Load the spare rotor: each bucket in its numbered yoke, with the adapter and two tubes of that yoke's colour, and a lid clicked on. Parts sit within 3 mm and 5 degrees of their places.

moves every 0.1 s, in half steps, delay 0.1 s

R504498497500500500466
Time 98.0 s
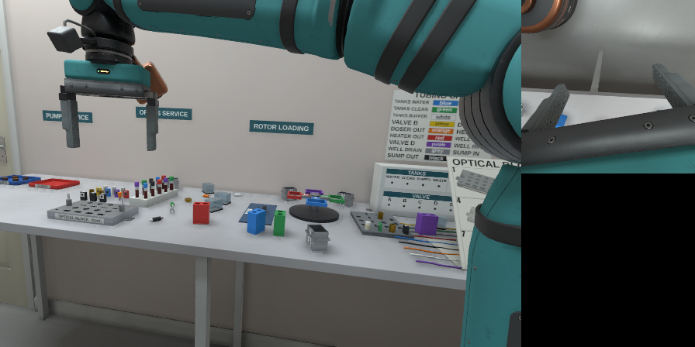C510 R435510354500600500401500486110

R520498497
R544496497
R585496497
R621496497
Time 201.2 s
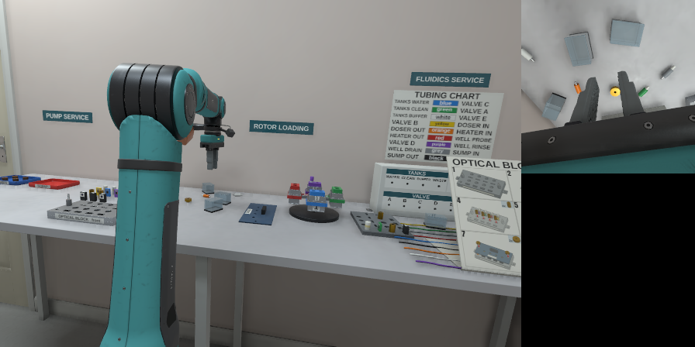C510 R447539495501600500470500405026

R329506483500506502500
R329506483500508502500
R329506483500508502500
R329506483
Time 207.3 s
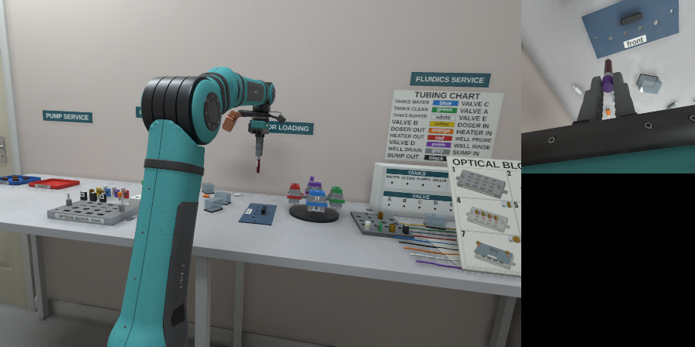C510 R498524499499600500478500403014

R670490514500494498500
R668490514500494498500
R668490514500494498500
R668490512500494498500
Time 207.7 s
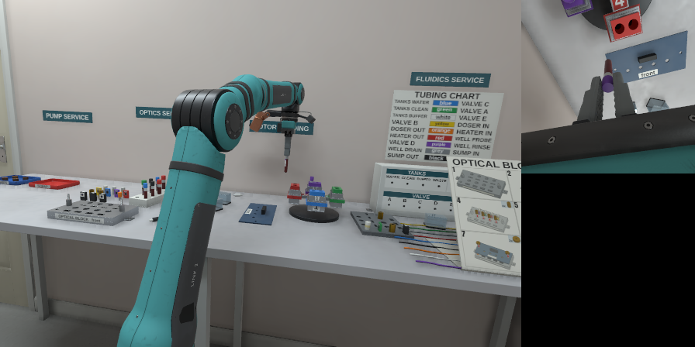C510 R526522502499600500481500402014

R658498511
R639512510500496498500
R602528506
R561544504
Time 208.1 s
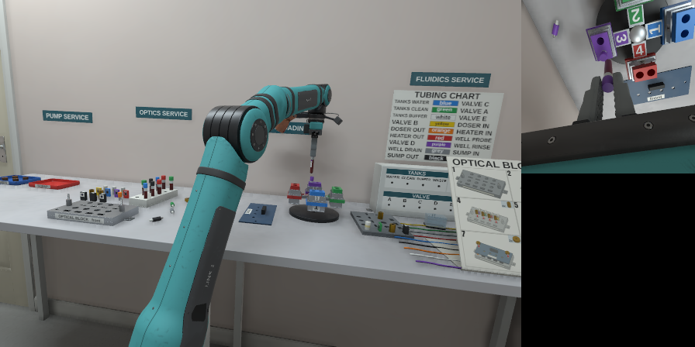C510 R549522504499600500484500401014

R528544500
hold
R502512498
hold
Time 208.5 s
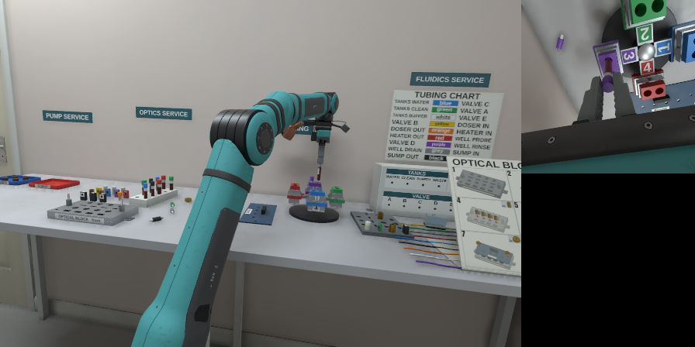C510 R557529504500600500484500401014

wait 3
R497496496
R495496497
R493494495
hold
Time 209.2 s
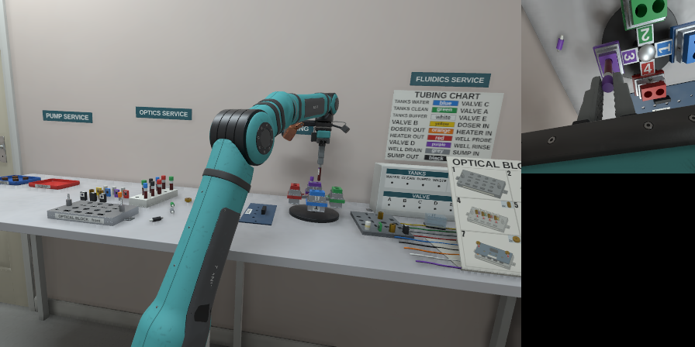C510 R557530504500600500484500401014

hold
hold
R498502498
R496508499
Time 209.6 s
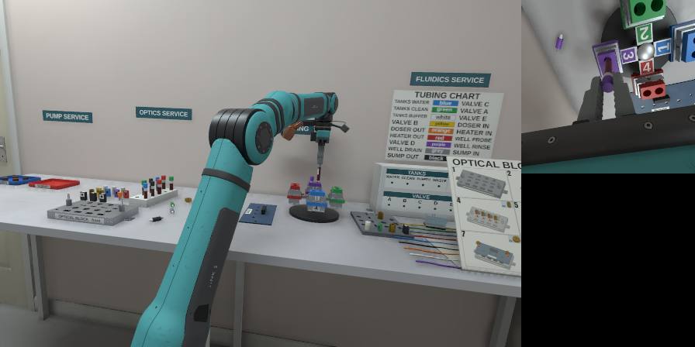C510 R557529504500600500484500401014

R496516499
R498524498
R498538498
R500552498
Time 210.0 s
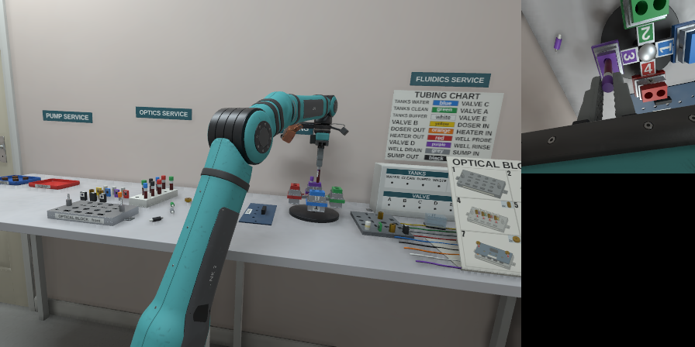C510 R556533504500600500484500401014

R498562498
R498564498
R497554496
R497540496
